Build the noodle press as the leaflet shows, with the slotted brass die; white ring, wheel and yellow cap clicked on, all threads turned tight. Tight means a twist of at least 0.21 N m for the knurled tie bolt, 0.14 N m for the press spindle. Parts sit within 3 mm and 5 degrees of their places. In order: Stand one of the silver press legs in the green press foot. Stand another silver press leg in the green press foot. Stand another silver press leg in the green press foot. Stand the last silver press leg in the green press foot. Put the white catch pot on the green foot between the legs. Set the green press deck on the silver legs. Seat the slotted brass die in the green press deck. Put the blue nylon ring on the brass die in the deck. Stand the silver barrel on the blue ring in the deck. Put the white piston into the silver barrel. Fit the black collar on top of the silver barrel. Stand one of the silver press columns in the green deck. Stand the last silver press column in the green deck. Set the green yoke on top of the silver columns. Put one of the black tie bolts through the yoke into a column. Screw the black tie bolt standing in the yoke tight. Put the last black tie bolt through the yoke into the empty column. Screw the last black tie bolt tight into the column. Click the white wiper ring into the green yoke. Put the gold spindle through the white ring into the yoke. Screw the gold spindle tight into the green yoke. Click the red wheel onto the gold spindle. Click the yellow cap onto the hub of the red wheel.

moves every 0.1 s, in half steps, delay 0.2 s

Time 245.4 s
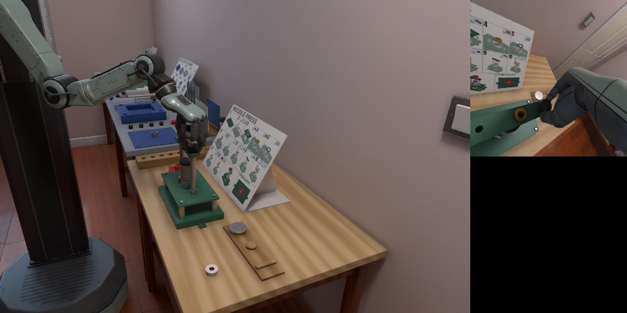C523 R469593489500600496593498462017t518531649i520580650m508554583r486551574e360562523

Rt483506500i515493500
Rt484510500i514490500
Rt493510499i507491499
Rt504512499i499489498
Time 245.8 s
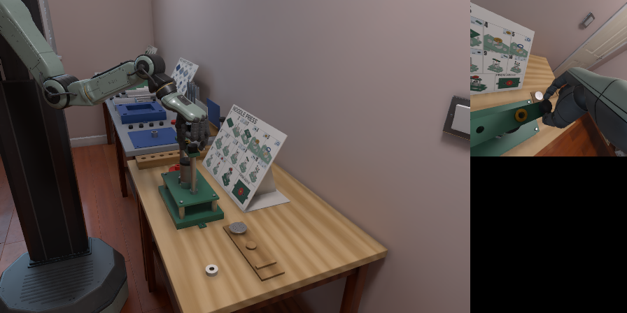C523 R469593490500600496593498462014t504533650i535578650m508554583r486551574e360562523

Rt511514499i493487497
Rt512513499i492486496
Rt512507500i493489497
Rt513507499i493490496
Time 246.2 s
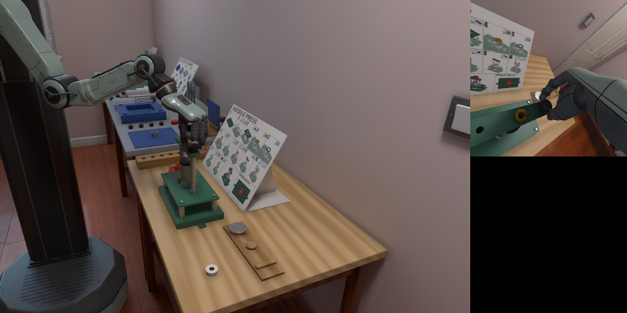C523 R469593490500600496593498462000t502543649i538570650m508554583r486551574e360562523

Rt514508499i493490496
Rt514509498i492489495
Rt514510497i492489495
Rt515512496i493488495
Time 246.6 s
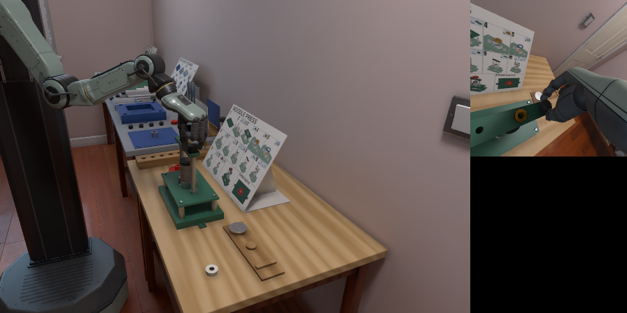C523 R469593489500600496593498462006t506539649i534573651m508554583r486551574e360562523

Rt514513496i494487495
Rt512514496i495486496
hold
Rt502497500i498503500
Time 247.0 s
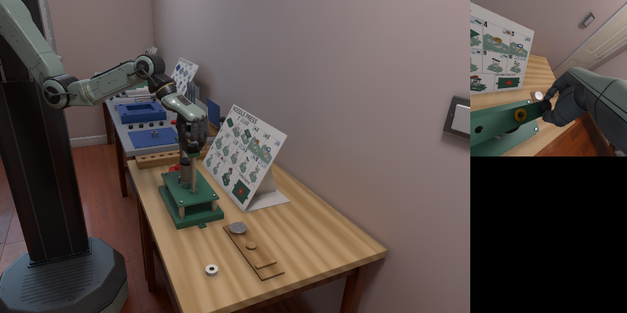C523 R469593489500600496593498462012t515535649i524577650m508554583r486551574e360562523

Rt500495500i500505500
Rt498496499i502504499
Rt492499500i508501500
Rt485504500i514496500
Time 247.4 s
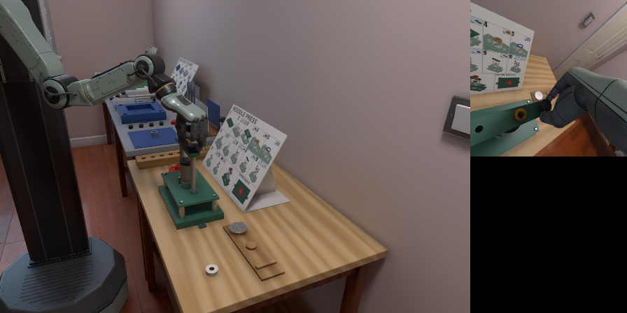C523 R469593490500600496593498462018t518531649i521581650m508554583r486551574e360562523

Rt483509500i516492500
Rt489510500i510491500
Rt500511500i502490499
Rt509513499i495487497
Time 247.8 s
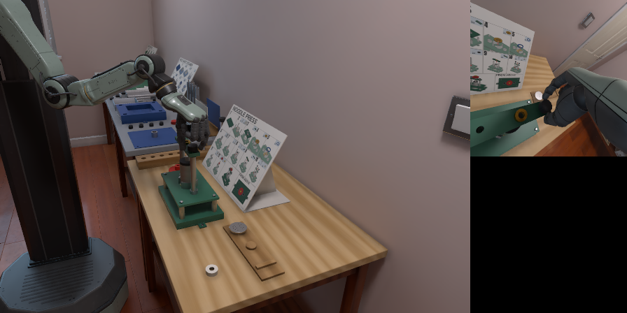C523 R469593490500600496593498462011t500535649i538576650m508554583r486551574e360562523

Rt512514499i492485496
Rt513508500i493489497
Rt513507499i493489496
Rt513508499i493490496
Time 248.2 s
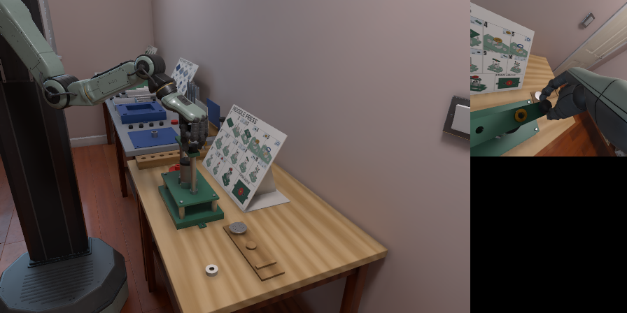C523 R469593490500600496593498462001t502543649i537570651m508554583r486551574e360562523

Rt513509498i492489495
Rt514510497i492489495
Rt514511496i492488495
Rt513512496i493488495
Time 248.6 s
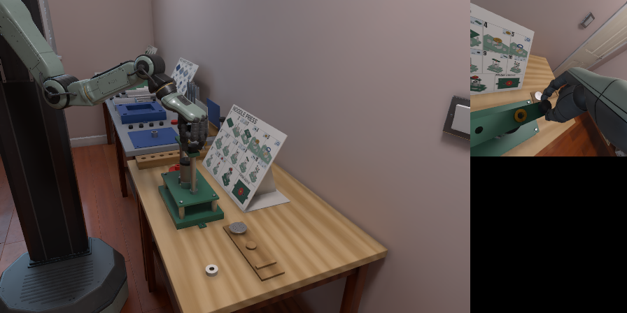C523 R469593489500600496593498462006t508539649i532574651m508554583r486551574e360562523

Rt512513496
Rt511515496i498486496
Rt503498500i497502500
Rt501496500i498505500
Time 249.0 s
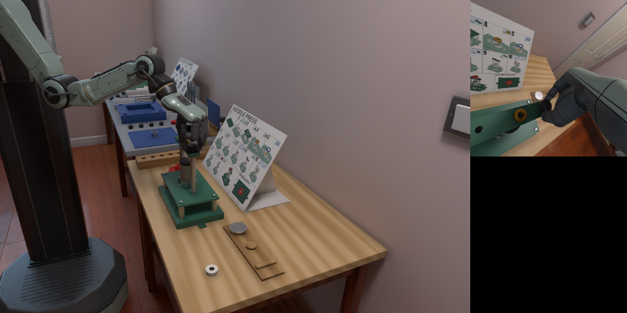C523 R469594489500600496593498462012t516534649i522577650m508554583r486551574e360562523

Rt500495500i500505500
Rt495498500i505502500
Rt488502500i512498500
Rt483507500i516493500
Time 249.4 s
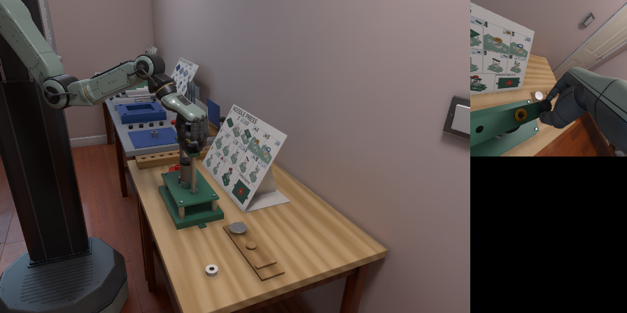C523 R469593490500600496593498462019t518530649i521582650m508554583r486551574e360562523

Rt486510499i514491499
Rt495511499i506490499
Rt505512499i497488498
Rt511514499i492486496
